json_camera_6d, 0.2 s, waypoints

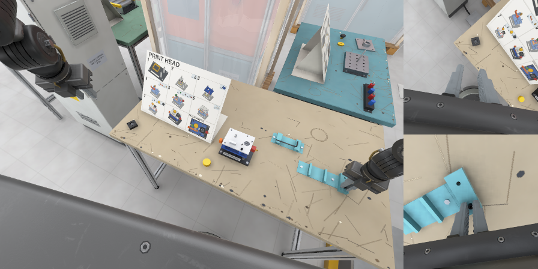R 562 201 699, 0 57 82, 76 53 -37, 9. L -353 -123 554, -6 21 98, 99 -12 9, 27. Base. Head 14 55. Camera 1578, 0 -57 -82
{"right": {"position": [0.562, 0.201, 0.699], "rotation": [0.651, -0.622, 0.436, 0.759, 0.535, -0.371], "gripper": 0.009}, "left": {"position": [-0.353, -0.123, 0.554], "rotation": [-0.140, -0.969, 0.202, 0.988, -0.125, 0.087], "gripper": 0.027}, "base": [0.000, 0.000, 0.000], "head": [0.251, 0.961]}

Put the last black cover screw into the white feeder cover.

{"right": {"position": [0.562, 0.201, 0.699], "rotation": [0.651, -0.623, 0.435, 0.759, 0.535, -0.371], "gripper": 0.000}, "left": {"position": [-0.353, -0.123, 0.553], "rotation": [-0.140, -0.969, 0.202, 0.988, -0.125, 0.087], "gripper": 0.027}, "base": [0.000, 0.000, 0.000], "head": [0.252, 0.961]}
